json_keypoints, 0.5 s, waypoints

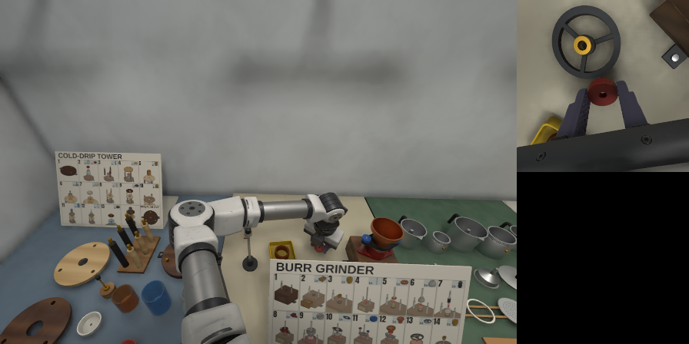R 732 -174 820, 15 -6 -99, -56 -83 -3, 35. Base. Camera 257 6 1483, 80 5 -60, 6 -100 0
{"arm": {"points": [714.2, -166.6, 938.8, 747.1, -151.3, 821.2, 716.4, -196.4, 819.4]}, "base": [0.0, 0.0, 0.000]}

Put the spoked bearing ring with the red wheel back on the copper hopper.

{"arm": {"points": [735.6, -182.4, 956.2, 752.0, -174.5, 837.2, 735.8, -186.1, 835.8]}, "base": [-0.1, -0.1, 0.000]}
